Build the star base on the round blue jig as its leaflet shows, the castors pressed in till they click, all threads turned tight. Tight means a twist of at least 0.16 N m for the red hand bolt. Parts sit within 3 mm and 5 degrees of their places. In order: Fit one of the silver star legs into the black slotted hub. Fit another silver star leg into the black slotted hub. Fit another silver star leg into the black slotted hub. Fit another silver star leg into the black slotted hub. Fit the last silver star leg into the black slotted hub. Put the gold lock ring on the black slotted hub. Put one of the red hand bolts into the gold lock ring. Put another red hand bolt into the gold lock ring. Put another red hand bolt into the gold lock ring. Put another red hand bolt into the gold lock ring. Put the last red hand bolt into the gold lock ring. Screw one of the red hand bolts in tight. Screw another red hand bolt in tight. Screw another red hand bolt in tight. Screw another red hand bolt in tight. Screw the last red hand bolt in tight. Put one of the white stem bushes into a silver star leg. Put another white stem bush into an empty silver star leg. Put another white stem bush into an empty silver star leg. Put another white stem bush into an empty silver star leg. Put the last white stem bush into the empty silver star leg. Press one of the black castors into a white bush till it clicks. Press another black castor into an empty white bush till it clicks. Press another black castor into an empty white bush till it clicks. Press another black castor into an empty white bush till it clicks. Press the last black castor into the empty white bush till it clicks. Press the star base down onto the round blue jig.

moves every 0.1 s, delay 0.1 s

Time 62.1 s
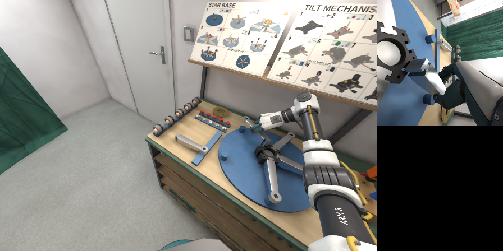C543 R594621373483586549404496472025t512527624i524567626m507567625r490543556l478542551e596589287 E487535

R499502497
R499503498
R499503498
R499501498
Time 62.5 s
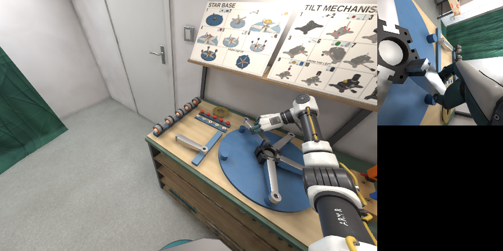C543 R594623373483585549404497473025t512527624i524567626m507567625r490543556l478542551e596590286 E487535

hold
hold
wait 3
R499496498
hold
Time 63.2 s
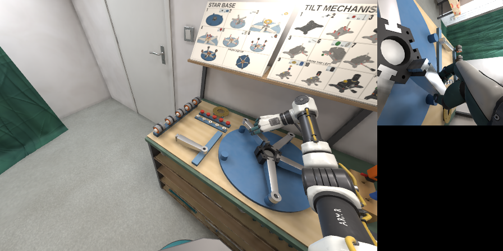C543 R594624373483585549404497473025t511527624i524567626m507567625r490543556l478542551e596590286 E487535

hold
hold
R499501497504500502500
R499505497507500503500t506530489
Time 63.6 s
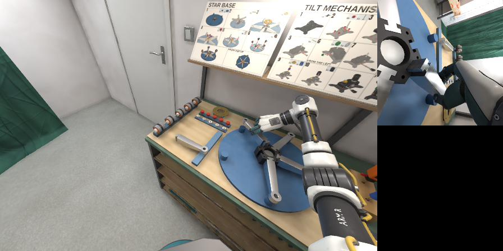C543 R594624373483585549404497473025t511527624i524567626m507567625r490543556l478542551e596590286 E487535

R500510496507500502500
R499511497505500501500
R499512498503500501500
R498511498
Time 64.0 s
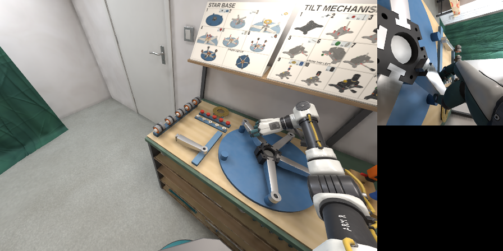C543 R594628373481581556404496473025t512527624i524567626m507567625r490543556l478542551e599592281 E487535

R499508499498500499500
R499505499496500498500
R498501499496500499500
hold
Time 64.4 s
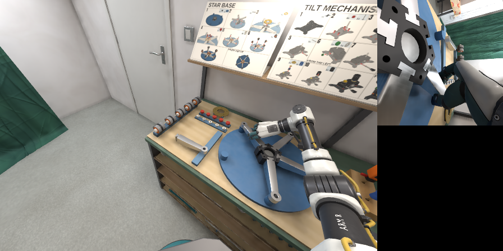C543 R594633373481582555404496473025t512527624i524567625m507567625r490543556l478542551e597593283 E487535

hold
hold
R500498498
R500498499500501499500
hold
